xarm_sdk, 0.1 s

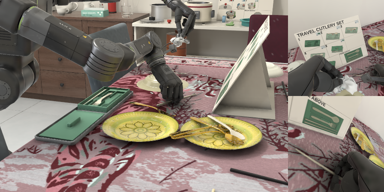R 533 -49 747, 0 0 -100, 66 -75 0, 0, tips 18 37 106, 19 53 108, 6 43 68, -10 40 60, -21 40 54. L 580 153 953, -13 -41 -91, -95 30 0, 0, tips 19 -41 125, 26 -52 126, 5 -44 124, -10 -43 56, -22 -42 51. Base. Camera 479 -1302 1197, -3 95 -32, 100 3 -1
right.set_servo_cartesian([532.7, -49.2, 746.8, -179.9, 0.0, 41.5])
right.set_gripper_position(0)
right.move_thumb(17.6, 36.6, 106.1)
right.move_index(18.9, 53.5, 107.7)
right.move_middle(6.1, 43.3, 67.7)
right.move_ring(-9.6, 39.7, 59.9)
right.move_little(-20.8, 40.0, 54.3)
left.set_servo_cartesian([580.3, 152.9, 953.2, -179.8, -25.1, -107.6])
left.set_gripper_position(0)
left.move_thumb(19.1, -41.0, 125.3)
left.move_index(26.0, -51.9, 126.2)
left.move_middle(5.5, -44.0, 124.2)
left.move_ring(-10.4, -42.9, 56.1)
left.move_little(-21.9, -41.7, 51.0)
base.move(0.0, 0.0, 0.0)

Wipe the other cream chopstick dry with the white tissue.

right.set_servo_cartesian([532.8, -49.6, 755.7, -180.0, 0.0, 41.5])
right.set_gripper_position(2)
right.move_thumb(18.4, 39.3, 104.9)
right.move_index(19.3, 49.7, 105.5)
right.move_middle(6.1, 43.3, 64.7)
right.move_ring(-9.6, 40.7, 57.9)
right.move_little(-20.8, 41.0, 52.3)
left.set_servo_cartesian([580.1, 152.7, 953.4, -179.8, -25.1, -107.6])
left.move_thumb(15.9, -51.1, 121.7)
left.move_index(22.4, -42.9, 123.1)
left.move_middle(5.4, -42.7, 123.4)
left.move_ring(-10.5, -43.0, 55.8)
left.move_little(-21.3, -41.0, 51.2)
base.move(0.0, -0.1, 0.0)
